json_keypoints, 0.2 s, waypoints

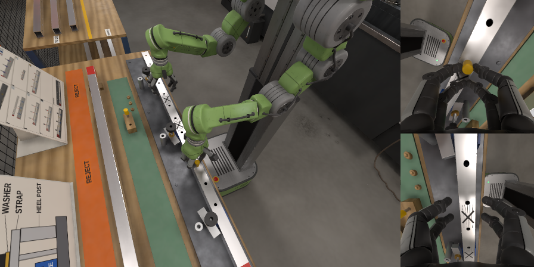R 393 -178 99, 0 -1 -100, -100 0 0, 55, tips 19 -36 146, 18 35 146, -18 35 146, -18 -36 146. L 400 216 86, 0 -1 -100, 91 42 0, 15, tips 18 16 147, 18 -15 146, -18 -7 146, -18 4 146. Base. Camera 560 504 752, -29 -48 -83, -91 41 8
{"right": {"points": [392.5, -177.1, 218.9, 430.3, -178.1, 98.9, 355.2, -177.9, 98.8], "thumb": [18.7, -35.7, 146.1], "index": [18.4, 35.4, 146.4], "middle": [-18.4, 35.3, 146.1], "ring": [-18.4, -35.7, 146.0]}, "left": {"points": [400.7, 216.4, 205.6, 416.2, 223.2, 85.5, 384.8, 208.5, 85.6], "thumb": [18.2, 15.7, 146.7], "index": [18.4, -15.0, 146.4], "middle": [-18.4, -6.7, 146.1], "ring": [-18.4, 4.4, 146.2]}, "base": [0.0, 0.0, 0.000]}

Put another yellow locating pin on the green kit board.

{"right": {"points": [392.3, -177.2, 218.4, 430.4, -178.2, 98.5, 354.8, -178.0, 98.3], "thumb": [18.7, -36.0, 146.2], "index": [18.4, 35.8, 146.5], "middle": [-18.4, 35.6, 146.2], "ring": [-18.4, -36.0, 146.0]}, "left": {"points": [400.6, 215.5, 206.6, 409.3, 220.1, 86.6, 391.2, 211.6, 86.7], "thumb": [18.2, 0.8, 140.7], "index": [18.4, 5.4, 137.6], "middle": [-18.4, 12.3, 136.1], "ring": [-18.4, -13.8, 135.5]}, "base": [0.1, 0.1, 0.001]}
